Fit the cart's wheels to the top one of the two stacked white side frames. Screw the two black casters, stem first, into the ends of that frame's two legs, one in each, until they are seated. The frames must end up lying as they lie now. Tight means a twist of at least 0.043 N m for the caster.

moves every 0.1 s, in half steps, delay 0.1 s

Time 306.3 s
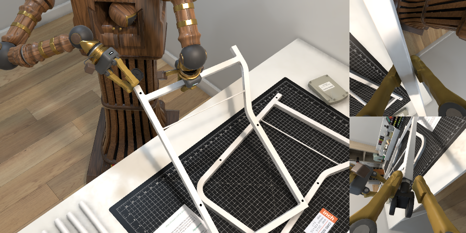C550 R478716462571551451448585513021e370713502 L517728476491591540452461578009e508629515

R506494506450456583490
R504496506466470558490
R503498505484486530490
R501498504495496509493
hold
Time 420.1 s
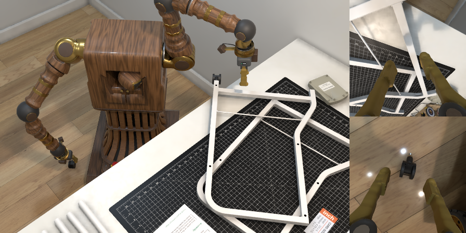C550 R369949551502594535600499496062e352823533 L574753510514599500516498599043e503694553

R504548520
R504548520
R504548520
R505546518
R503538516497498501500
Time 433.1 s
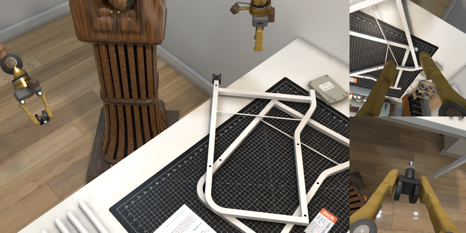C550 R397764467546569443422501438032e328676537 L581712510513599499514499599043e529599534

hold
hold
R546484481501512503500 L507536504
R593470461503524503500 L511574504
R632464448506528506500 L513602504499500502500
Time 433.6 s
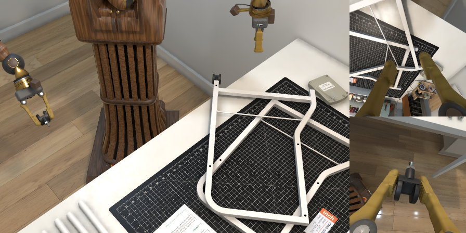C550 R400763465544569442419501441032e328676536 L581715510513599499514499599043e531600533

R639470453508524509500 L516604503
R635482466510512509500 L513600506497498501500
R621492478511502510500 L510596508
R584496487510496508500e591496435 L508568507
R543498497e532526479 L507532504
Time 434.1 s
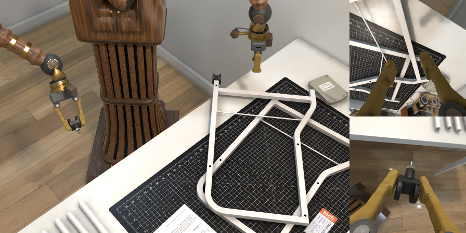C550 R430759456532575443413500451032e352671508 L584739510512599499513500599043e553611526

Re489556509
Re477568520
Re481570521
Re485564520
R521500500501498503500e513546498 L504514506
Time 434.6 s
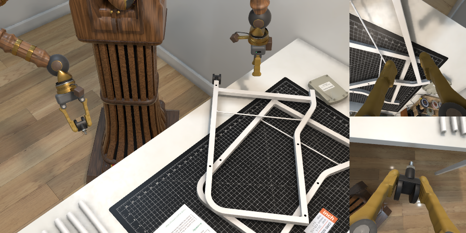C550 R433759455532577445413500450032e352680509 L584741510512599498513500599043e557614526

R565502494508494507500 L506544506
R614504486513490511500 L511576506
R640504482518488514500 L516590503
R642504485518488514500 L513582504498498499500
R633502486517488512500 L508564507
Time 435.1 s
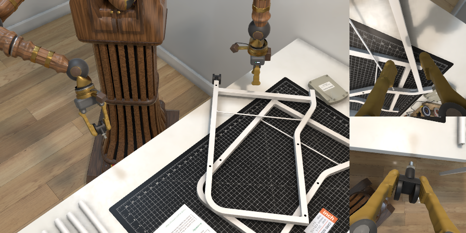C550 R452760452529584453416498445032e365684501 L586754510512599499513500599043e566623523

R632502488517488512500e657504464 L506546506
R635502485517488512500e655514481 L507532504
R629506485517490512500 L505518504
R612514486514490509500 L504508506
R584528487510492508500e624556521
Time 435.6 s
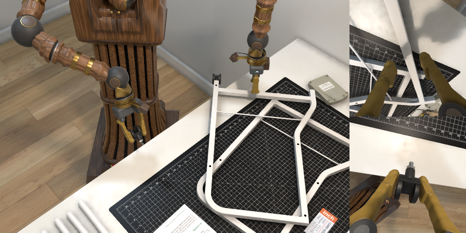C550 R482762448524592468422499438032e399683493 L586764511512599498512501599043e574633522

R555548486
R532564487
R519566487
R509556490
R501538496
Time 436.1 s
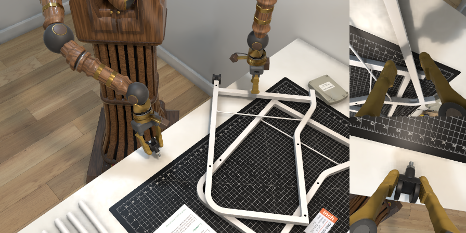C550 R494773443523594473424500435032e420693498 L587764511512599498512501599043e574634522

R496522501
R494510506500500500500
R494504506
hold
hold
